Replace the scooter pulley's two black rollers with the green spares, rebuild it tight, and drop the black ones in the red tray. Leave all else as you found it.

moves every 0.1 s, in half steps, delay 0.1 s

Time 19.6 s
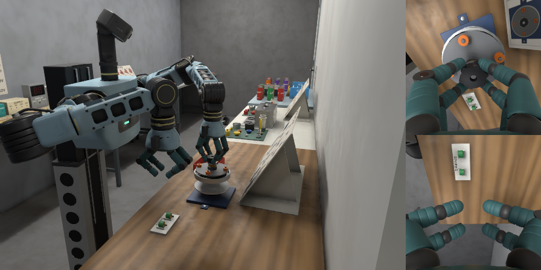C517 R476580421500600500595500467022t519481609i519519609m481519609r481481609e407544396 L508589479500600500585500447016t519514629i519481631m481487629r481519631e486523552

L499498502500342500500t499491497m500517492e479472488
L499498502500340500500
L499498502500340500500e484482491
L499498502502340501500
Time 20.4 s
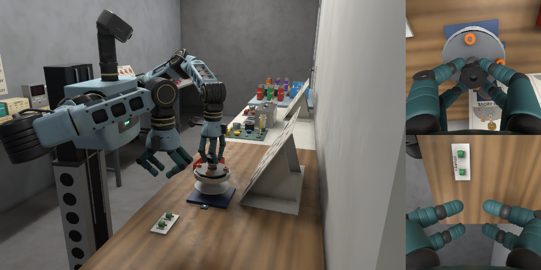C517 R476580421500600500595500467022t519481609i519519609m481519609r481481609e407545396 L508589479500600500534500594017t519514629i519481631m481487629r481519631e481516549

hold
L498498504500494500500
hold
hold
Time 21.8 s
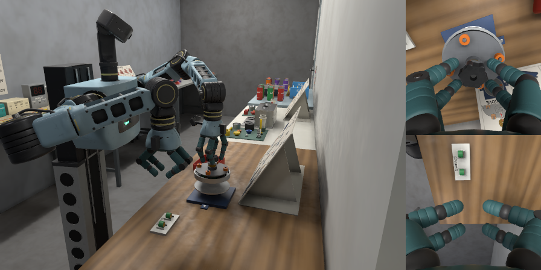C517 R476580421500600500595500467022t519481609i519519609m481519609r481481609e407545396 L508589479500600500568500574038t518526631i519472631m481473631r481527631e482518550

L497502501500658500500
L499500502500658500500
L499502502500658500500
L499502502500660500500
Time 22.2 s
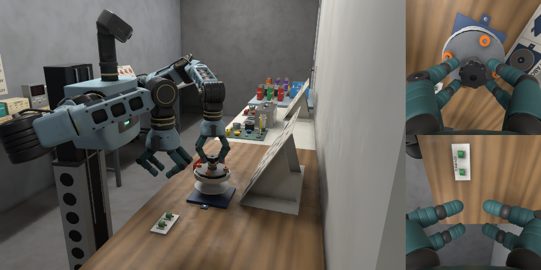C517 R476580421500600500595500467022t519481609i519519609m481519609r481481609e407545396 L508589479500600500600500493038t518527631i519473631m481474631r481527631e485522552

L497502501500660500500
L497500501498660499500
L497502503498658499500
L498500504498658499500e508512506
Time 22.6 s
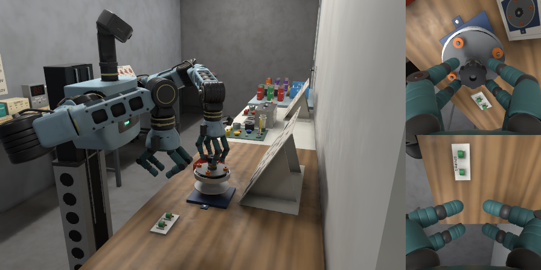C517 R476580421500600500595500467022t519481609i519519609m481519609r481481609e407545396 L508589479500600500557500418037t518527631i519473631m481474631r481527631e488526553

L498502504500658500500
L499500502500660500500
L497502501500660500500
L499502502500658500500
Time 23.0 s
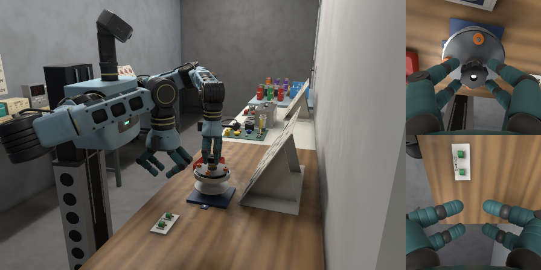C517 R476580421500600500595500467022t519481609i519519609m481519609r481481609e407545396 L508589480500600500471500404037t518527631i519473631m481474631r481527631e489529553

L499502502500658500500
L499502502499658502500
L499500502499660502500
L497500503499660502500
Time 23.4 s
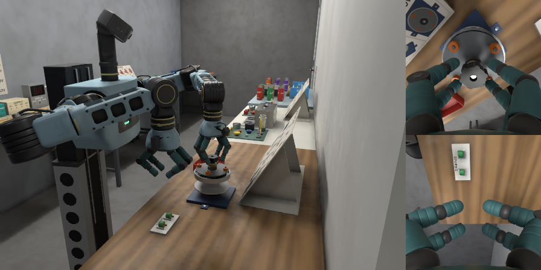C517 R476580421500600500595500467022t519481609i519519609m481519609r481481609e407545396 L508589479500600500407500463037t518527631i519473631m481474631r481527631e490532554

L499500502498660499500
L498502504498658499500e504506502
L499502502498658499500
L499502502500650500500
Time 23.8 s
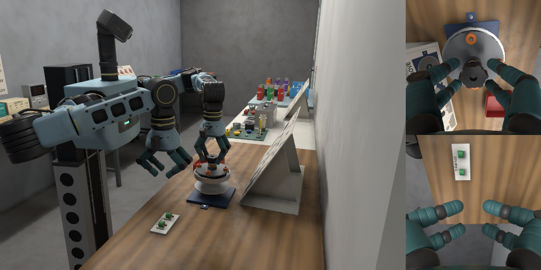C517 R476580421500600500595500467022t519481609i519519609m481519609r481481609e407545396 L508589479500600500413500550037t518527631i519473631m481474631r481527631e491534554

L497500501500610500500
hold
hold
L498502504500506500500
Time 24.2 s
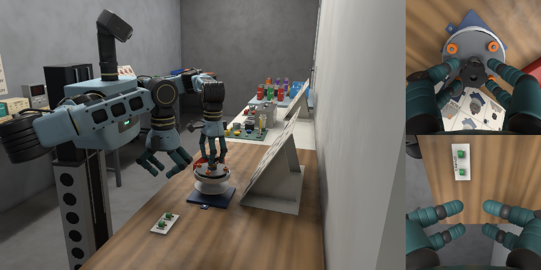C517 R476580421500600500595500467022t519481609i519519609m481519609r481481609e407545396 L508589479500600500464500593037t518527631i519473631m481474631r481527631e491535554

hold
hold
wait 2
L499500502500498500500t500496500i500505500m500504500r500495500
hold
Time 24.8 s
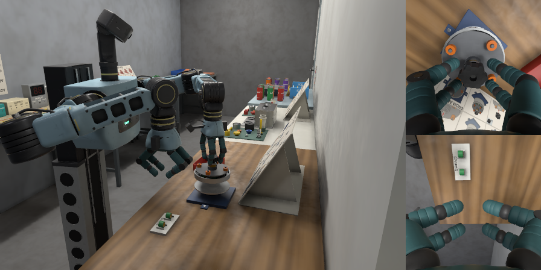C517 R476580421500600500595500467022t519481609i519519609m481519609r481481609e407545396 L508589480500600500467500594037t518527631i519473631m481474631r481527631e491535554

L497500501500496500500t500496500i500506500m500504500r500495500
L497500501500488500500t500496500i500506500m500504500r500495500
L497502501500448500500t500496500m500504500r500496500
L499502502500400500500t501500500i500501500m500500501r500499500
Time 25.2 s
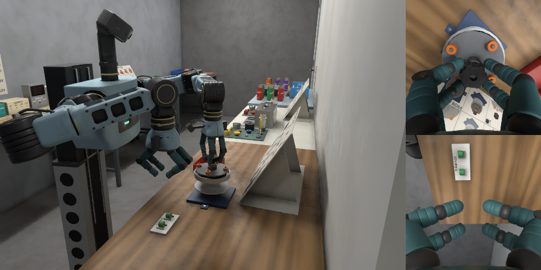C517 R476580421500600500595500467022t519481609i519519609m481519609r481481609e407545396 L508589479500600500463500593025t518521631i519480631m481479631r481520631e491535554

L499502502500364500500t500497499i500505498m500505499r500495499
L499500502500348500500t500494498i500510497m500511497r500491497
L499500502501342498500t500492498i500512496m500513496r500488496
L499498502501340498500t500492498i500512496m500512496r500488496e494480499
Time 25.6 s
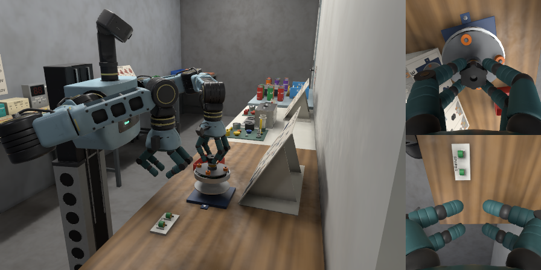C517 R476580421500600500595500467022t519481609i519519609m481519609r481481609e407545396 L508589479499600500410499544019t519519630i519484630m481482631r481518631e491534554

L497498503500340500500i500511496m500511496r500489496
L497498503500340500500t500493498i500508497m500512496
L497498501500340500500i500506498m500510497r500492498
L497500501500340500500t499498500i500503499m500506498r500496499
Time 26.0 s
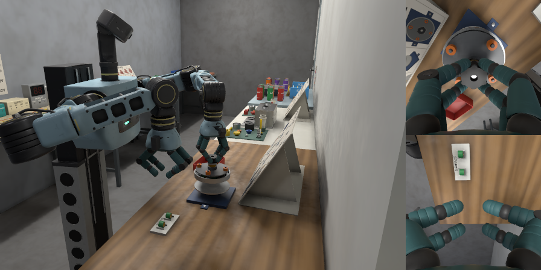C517 R476580421500600500595500467022t519481609i519519609m481519609r481481609e407545396 L508589480499600500410499457009t519514629i519489629m481485630r481513629e490532554

L497500501501342498500t499500501i500501500m500503500r500498500
L497500501501342498500t499501501i500499500m500502500r500499500
L497500501501342498500i500498501m500501500r500501501
L497500501500340500500t500502501i500497501m500501500r500502501e491476496
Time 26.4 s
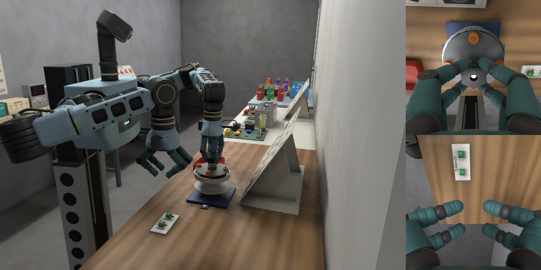C517 R476579421500600500595500467022t519481609i519519609m481519609r481481609e407545396 L508589480500600500477500403010t519514630i519488629m481485630r481513630e489529554

L499502502500340500500m500499500
L499502502500340500500i500497501r500503501
L499502502500340500500t499502500
L499502502500340500500
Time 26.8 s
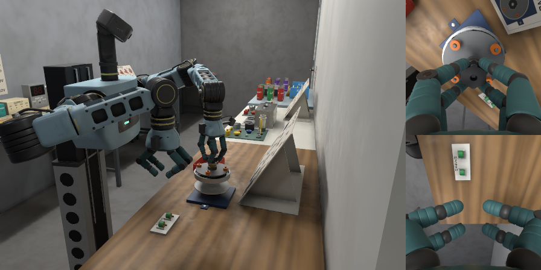C517 R476580421500600500595500467022t519481609i519519609m481519609r481481609e407545396 L508589480500600500562500421012t519515630i519487630m481484631r481514630e488526553

L499502502500340500500i500497501
L499500502500340500500m500499500
L499500502502342501500e482476487
L499500502502342501500
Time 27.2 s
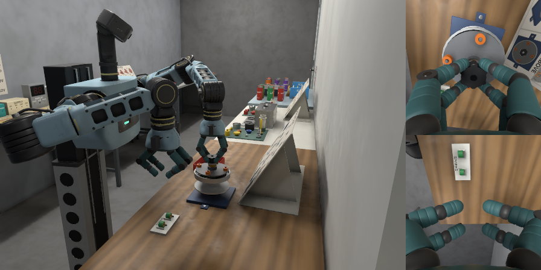C517 R476580421500600500595500467022t519481609i519519609m481519609r481481609e407545396 L508589479500600500600500500012t519515630i519487630m481484630r481514631e486523552

L499500502500342500500
L499500502500340500500i500496501
L499500502500340500500r500503500
L499500502500348500500
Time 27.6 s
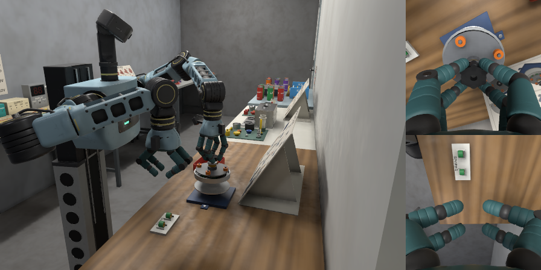C517 R476580421500600500595500467022t519481609i519519609m481519609r481481609e407545396 L508589479500600500563500578013t519515630i519486630m481484630r481514631e483519550

L499500502500390500500
hold
hold
L498500504500494500500
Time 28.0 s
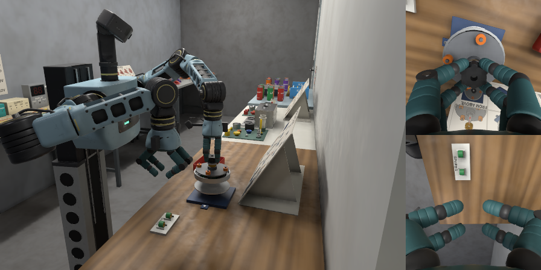C517 R476580421500600500595500467022t519481609i519519609m481519609r481481609e407545396 L508588479500600500509500600013t519515630i519486630m481484630r481515630e481516549

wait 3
Lt500503501i500496501m500498501r500503501
L498502504498502499500t500506501i500493501m500494501r500506501
L498502504500504500500t499510501i500489501m500491501r500510501
L499502502500512500500t499511501i500488501m500490500r500511501
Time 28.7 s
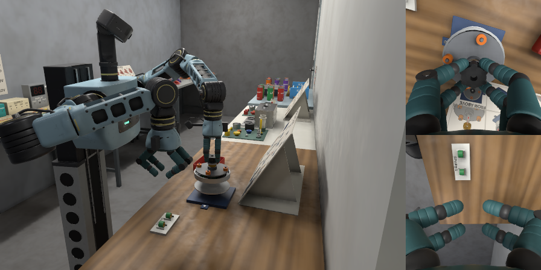C517 R476580421500600500595500467022t519481609i519519609m481519609r481481609e407545396 L508588479500600500508500600014t519516630i519486630m481484631r481515630e481516549

L498502499500552500500t499508500i500487501m500489500r500511500
L498502499500600500500t500503500i500489501m500492500r500505500
L497500501498636499500i500495500m500497500r500502500
L498500504500652500500i500500501m500500501
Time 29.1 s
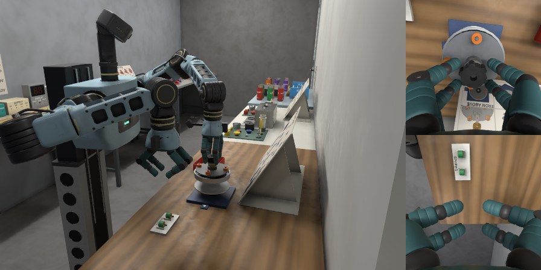C517 R476580421500600500595500467022t519481609i519519609m481519609r481481609e407545396 L508589479500600500531500595038t518527631i519473631m481473631r481527631e482517549

L498500504498658499500i500502500m500501500
L499502502500658500500
L499502502500660500500m500501500e512518507
L499502502500658500500
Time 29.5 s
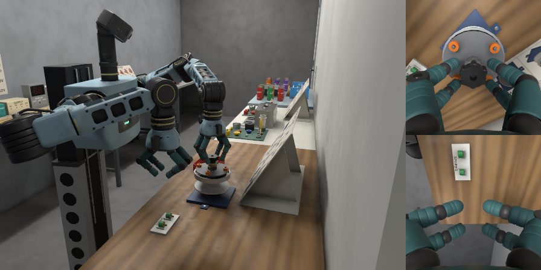C517 R476580421500600500595500467022t519481609i519519609m481519609r481481609e407545396 L508588479500600500593500537038t518527631i519473631m481473631r481527631e485521551

L497502501498660499500
L497500501498658499500
L497500503498658499500
L499500502500658500500
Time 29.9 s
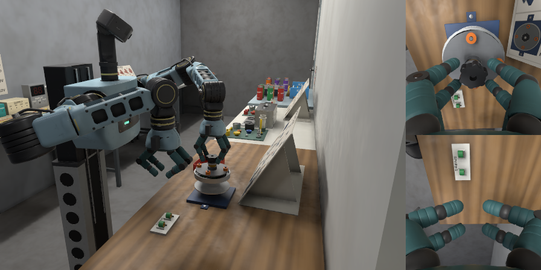C517 R476580421500600500595500467022t519481609i519519609m481519609r481481609e407545396 L508589479500600500587500451037t518527631i519473631m481473631r481527631e487524552

L498502504500660500500
L499502502500660500500
L499502502498660499500
L499502502498658499500
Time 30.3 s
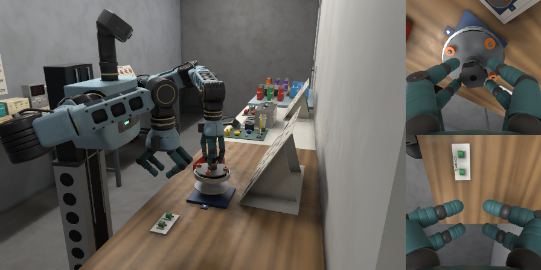C517 R476580421500600500595500467022t519481609i519519609m481519609r481481609e407545396 L508588479500600500515500401037t518527631i519473631m481473631r481527631e488528553

L498502504498658499500
L497500503500658500500e504510502
L497500501500658500500
L499500502500658500500
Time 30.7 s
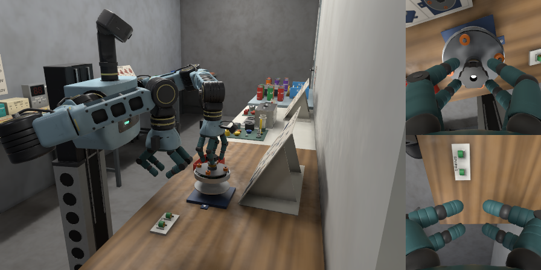C517 R476580421500600500595500467022t519481609i519519609m481519609r481481609e407545396 L508589480500600500433500426037t518527631i519473631m481473631r481527631e490531554

L499502502500660500500
L499502502500660500500
L499502502500660500500
L498500504500658500500
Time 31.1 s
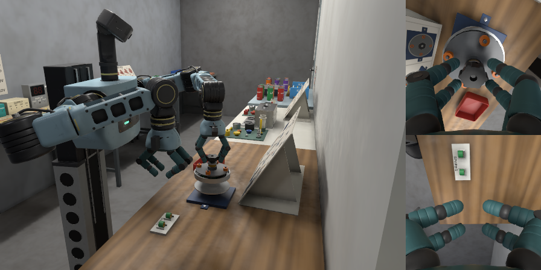C517 R476580421500600500595500467022t519481609i519519609m481519609r481481609e407545396 L508589479500600500400500507037t518527631i519473631m481473631r481527631e490533554

L497502503499658502500
L499500502499650502500
L497502501500610500500
L499502502
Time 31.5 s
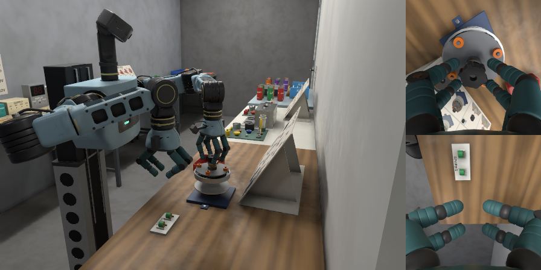C517 R476580421500600500595500467022t519481609i519519609m481519609r481481609e407545396 L508588479500600500442500582037t518527631i519473631m481473631r481527631e491535554

hold
L499500502500506500500
hold
hold
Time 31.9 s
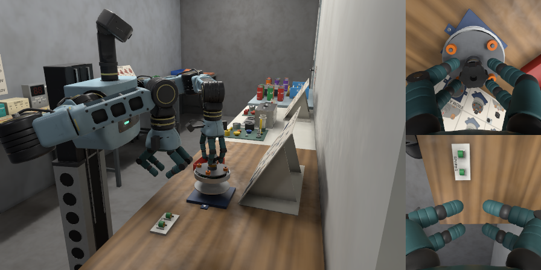C517 R476580421500600500595500467022t519481609i519519609m481519609r481481609e407545396 L508589479500600500466500594037t518527631i519473631m481473631r481527631e491536554

hold
L497500503500498500500t500495500i500505500m500505500r500495500
hold
L497502503500496500500t500495500m500505500
L499502502500488500500t500495500i500505500m500505500r500495500
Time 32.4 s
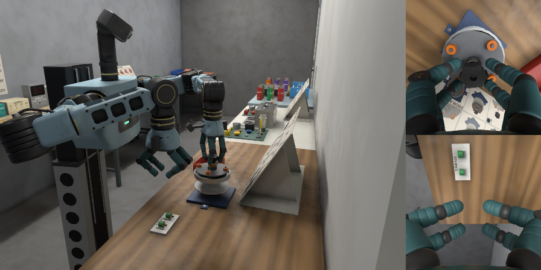C517 R476580421500600500595500467022t519481609i519519609m481519609r481481609e407545396 L508588479500600500466500594031t518523631i519476631m481477631r481524631e491536554

L499502502500446500500m500504500
L499500502498400499500t500498499m500503499e498486499
L499500502498364499500t500496499i500507498m500508498r500493498
L499500502500348500500t500492497i500511496m500513495r500489496
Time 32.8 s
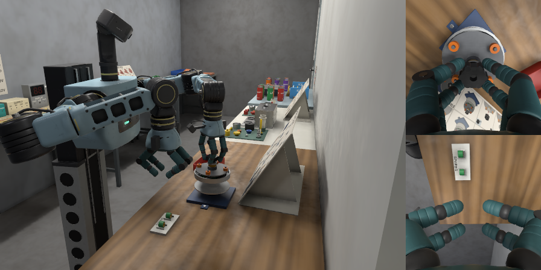C517 R476580421500600500595500467022t519481609i519519609m481519609r481481609e407545396 L508589479500600500445500583023t518520631i519481631m481480631r481520631e491535554

L499500502500342500500t500491497i500511496r500489496
L499500502500340500500
L497500503500340500500i500509497
L497500503500340500500
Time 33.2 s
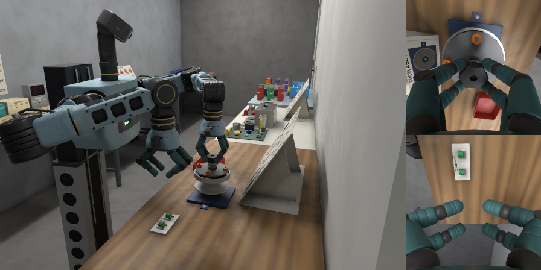C517 R476580421500600500595500467022t519481609i519519609m481519609r481481609e407545396 L508589479500600500401500512020t519519630i519483630m481482631r481518630e490533554

L497500501500340500500m500512496
L499498502501342498500e493478497
L499498502501342498500
L499500502500342500500
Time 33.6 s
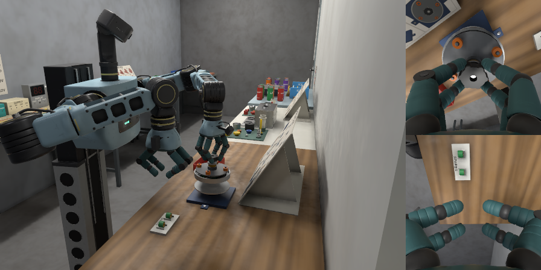C517 R476580421500600500595500467022t519481609i519519609m481519609r481481609e407545396 L508589479500600500429500429020t519519630i519483630m481481631r481517630e490531554

L497500501500340500500
L497498501500340500500
L499500502500340500500
L497500501500340500500e489476495
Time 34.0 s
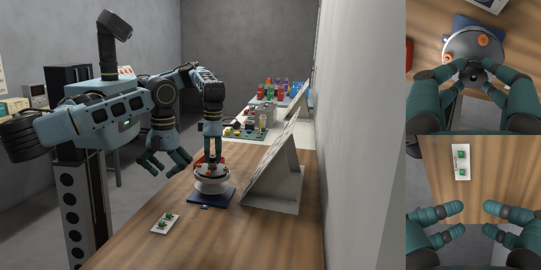C517 R476580421500600500595500467022t519481609i519519609m481519609r481481609e407544396 L508589479500600500511500401020t519519630i519483630m481481631r481517630e489528553

L499500502500340500500
L499498502500340500500
L499498502500342500500
L499498502500342500500
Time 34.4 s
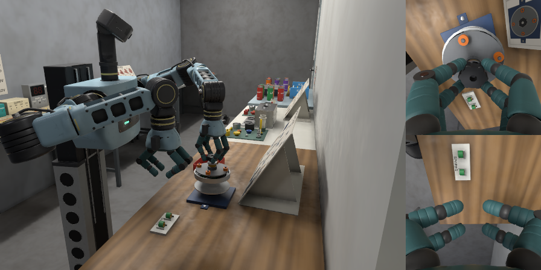C517 R476580421500600500595500467022t519481609i519519609m481519609r481481609e407545396 L508588479500600500585500447020t519519630i519483630m481481631r481517630e487524553

L499500502502342501500
L499498502502340501500
L499498502500340500500
L499498502500340500500e479472488
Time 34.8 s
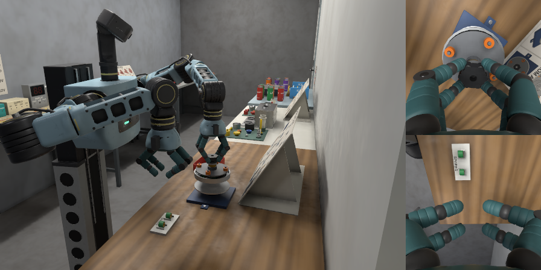C517 R476580421500600500595500467022t519481609i519519609m481519609r481481609e407545396 L508588479500600500595500533020t519519630i519483630m481481631r481517630e485521551

L499498502500340500500
L499498502500348500500
L499498502500390500500
hold
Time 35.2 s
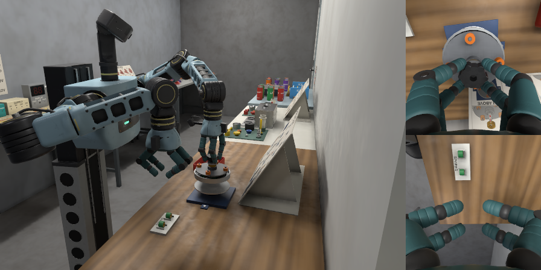C517 R476580421500600500595500467022t519481609i519519609m481519609r481481609e407545396 L508588479500600500534500594020t519519630i519483630m481481631r481517630e482517549

L499500502500478500500
hold
hold
hold
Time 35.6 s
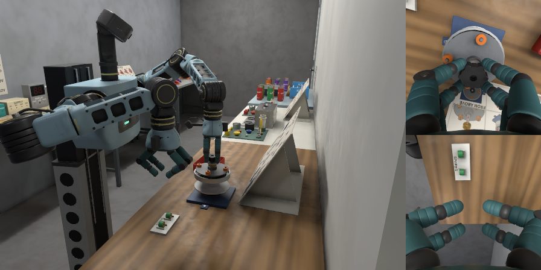C517 R476580421500600500595500467022t519481609i519519609m481519609r481481609e407545396 L508588479500600500508500600020t519519630i519483630m481481631r481517630e481516549

Lt500496499i500505499m500507498r500496499
L499500502500502500500t500501500i500499500m500499500r500499500
L499500502500504500500t500502500i500498500m500498500r500502500
L499500502500512500500t500504500i500496500m500496500r500504500
L497500501500552500500t500506500i500493500m500494500r500507500
L497500503500600500500
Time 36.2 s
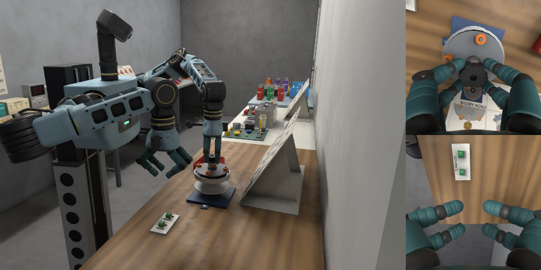C517 R476580421500600500595500467022t519481609i519519609m481519609r481481609e407545396 L508588479500600500510500599025t519521631i519480631m481479631r481520630e481516549

L497500503500636500500
L498502504500652500500r500503500
L499502502498658499500
L499502502498658499500i500499500
